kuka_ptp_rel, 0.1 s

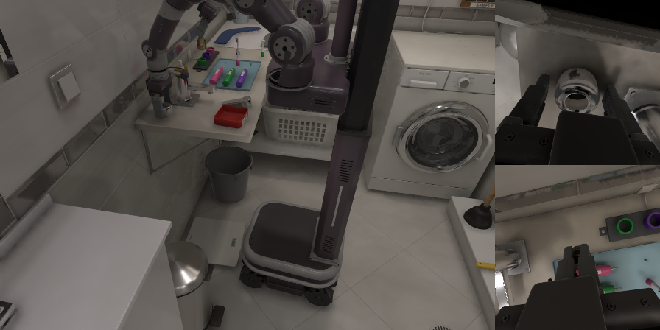R joints 5 5 36 101 26 11 -35, 506 -212 1055, 48 4 -88, 9 -100 0, 9. L joints -8 46 29 70 -1 35 14, 518 126 880, 0 1 -100, 10 -100 -1, 75. Torso joints 765. Base. Camera -89 1100 1491, 23 -76 -62, -96 -29 1

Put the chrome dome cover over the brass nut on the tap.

R: PTP_REL {A1 -0.01, A2 0.06, A3 -0.04, A4 -0.02, A5 -0.04, A6 0.01, A7 0.05}
R: GRIP(0.0)
L: PTP_REL {A1 0.00, A2 0.34, A3 -0.13, A4 -0.31, A5 0.01, A6 0.12, A7 -0.01}
